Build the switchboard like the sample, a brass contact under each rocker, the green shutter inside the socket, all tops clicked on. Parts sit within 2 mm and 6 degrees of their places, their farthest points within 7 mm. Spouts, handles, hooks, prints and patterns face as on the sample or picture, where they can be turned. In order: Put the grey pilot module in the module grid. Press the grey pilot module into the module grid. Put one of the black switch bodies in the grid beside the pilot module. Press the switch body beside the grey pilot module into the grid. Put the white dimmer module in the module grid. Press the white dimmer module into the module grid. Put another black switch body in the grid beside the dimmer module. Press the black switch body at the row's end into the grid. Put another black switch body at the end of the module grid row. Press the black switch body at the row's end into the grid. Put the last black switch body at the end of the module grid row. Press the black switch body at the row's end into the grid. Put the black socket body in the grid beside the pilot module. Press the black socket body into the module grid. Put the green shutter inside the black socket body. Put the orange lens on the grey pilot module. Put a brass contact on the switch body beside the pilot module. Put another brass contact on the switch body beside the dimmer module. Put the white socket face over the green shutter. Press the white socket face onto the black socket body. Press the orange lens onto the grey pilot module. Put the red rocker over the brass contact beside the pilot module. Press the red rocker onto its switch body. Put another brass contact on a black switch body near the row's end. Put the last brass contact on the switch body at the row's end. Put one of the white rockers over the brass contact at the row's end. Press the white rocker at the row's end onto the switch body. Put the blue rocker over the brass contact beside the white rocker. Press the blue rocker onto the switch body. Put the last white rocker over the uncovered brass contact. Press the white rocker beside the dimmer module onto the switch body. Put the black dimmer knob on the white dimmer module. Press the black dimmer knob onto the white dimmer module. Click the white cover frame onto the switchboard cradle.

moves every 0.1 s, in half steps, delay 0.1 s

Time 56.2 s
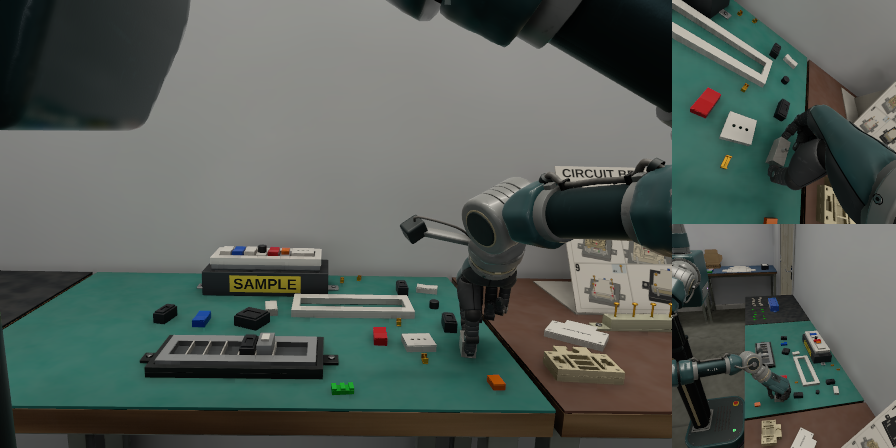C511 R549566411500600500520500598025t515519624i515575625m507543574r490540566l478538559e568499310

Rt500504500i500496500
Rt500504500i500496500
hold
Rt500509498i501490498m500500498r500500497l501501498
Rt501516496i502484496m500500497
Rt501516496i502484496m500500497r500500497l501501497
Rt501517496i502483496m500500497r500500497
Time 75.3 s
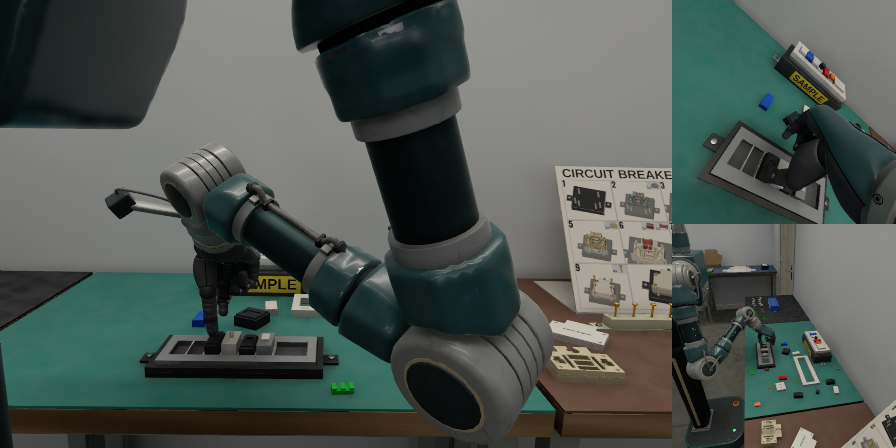C511 R460559408500600500500500600030t515515624i515578625m506543574r490540565l478540558e526537337

R499528498r500500501l501500501
R499528498t500501500
R499518498t500503500
R500504500l500499501
R500490506
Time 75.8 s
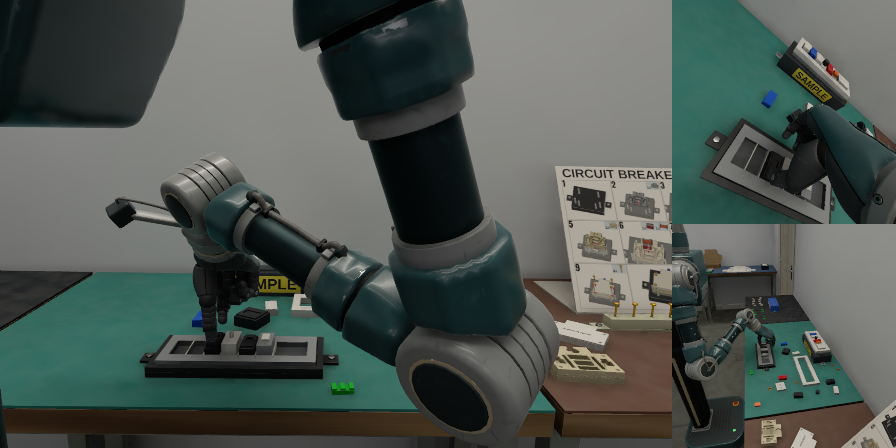C511 R460562407500600499500501600031t515514624i515578625m506543574r490540566l479540559e526537337

R499480515t501503500
R498484526t500501500
R498496532
R499512522t500499500
R498524507
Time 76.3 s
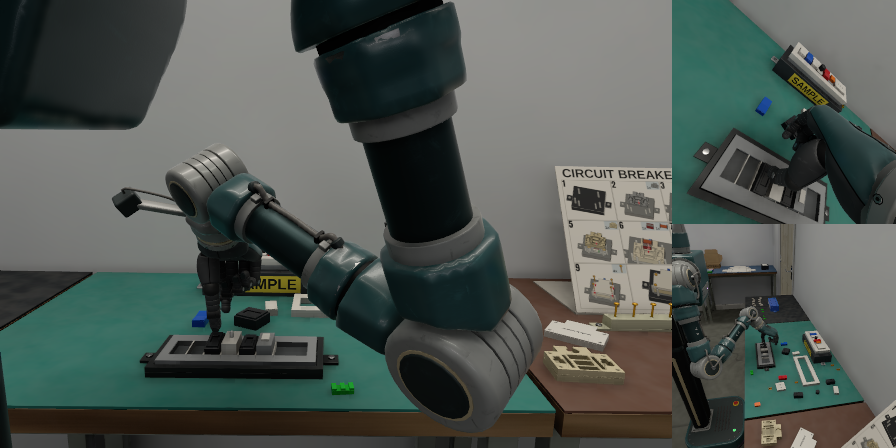C511 R461560414500600500500500600029t515516624i515578625m506543574r490540566l478539560e524537341

R497530499
R499532496
R501534496
R501534496t501499501
Rt502498502
